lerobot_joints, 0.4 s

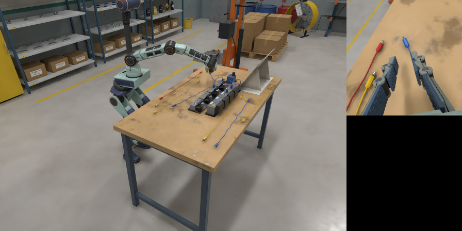R joints -7 66 13 50 44 77 71, 617 356 77, -26 77 -58, 95 30 -3, 29. Torso joints 280. Base. Camera 1185 -1739 944, -35 77 -53, 92 40 -2
{"j1.pos": -6.6, "j2.pos": 65.6, "j3.pos": 12.9, "j4.pos": 49.6, "j5.pos": 43.7, "j6.pos": 77.0, "j7.pos": 71.3, "grip.pos": 21, "t1.pos": 279.9, "forward.pos": 0.0, "left.pos": 0.0, "turn_left.pos": 0.0}

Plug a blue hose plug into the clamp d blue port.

{"j1.pos": -6.1, "j2.pos": 69.2, "j3.pos": 15.7, "j4.pos": 51.6, "j5.pos": 47.6, "j6.pos": 72.3, "j7.pos": 67.7, "grip.pos": 21, "t1.pos": 279.9, "forward.pos": 0.0, "left.pos": 0.0, "turn_left.pos": 0.0}
